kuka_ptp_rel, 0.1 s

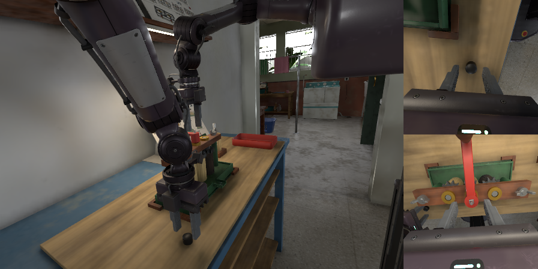R joints 106 6 -114 88 -68 16 173, 475 12 238, 0 0 -100, -2 -100 0, 50. L joints 81 51 -123 107 -53 -16 50, 370 240 47, -1 0 -100, -100 3 1, 45. Torso joints 861. Base. Camera 119 543 376, 51 -82 -26, -86 -50 -8

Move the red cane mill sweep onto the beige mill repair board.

R: PTP_REL {A1 -1.03, A2 -0.17, A3 -0.42, A4 -0.36, A5 0.52, A6 -0.86, A7 -0.13}
L: PTP_REL {A1 2.43, A2 1.64, A3 1.35, A4 2.42, A5 -3.22, A6 1.19, A7 1.11}
